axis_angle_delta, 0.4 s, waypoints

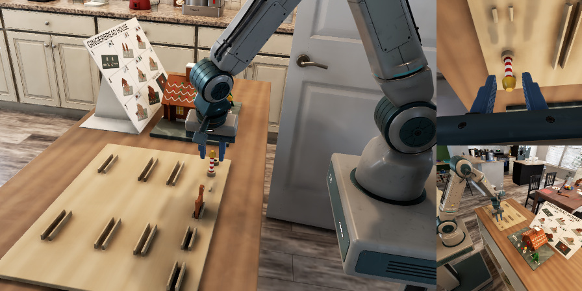R 472 -6 70, 0 -34 -94, 100 -1 0, 34. Base. Camera 363 773 513, 11 -88 -47, -99 -15 6

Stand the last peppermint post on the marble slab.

position: 0.0 0.0 0.2; rotation: 0.49 -0.75 0.44 0.1; gripper: 0.0
base: 0.0 0.0 0.0
